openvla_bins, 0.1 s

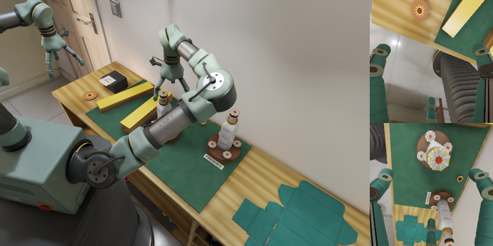R -53 -130 878, -4 66 75, 86 -36 35, 138, tips 0 -77 147, 67 39 147, -66 38 147. L -573 -275 983, -3 66 75, 98 -14 17, 142, tips 0 82 147, 71 -41 147, -71 -41 147. Base. Camera 898, 4 -66 -75

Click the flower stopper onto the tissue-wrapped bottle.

140 135 119 128 128 128 255 128 128 128 128 128 128 128 128 128 128 128 128 128 128 128 255 128 128 128 128 128 128 128 128 128 128 128 128
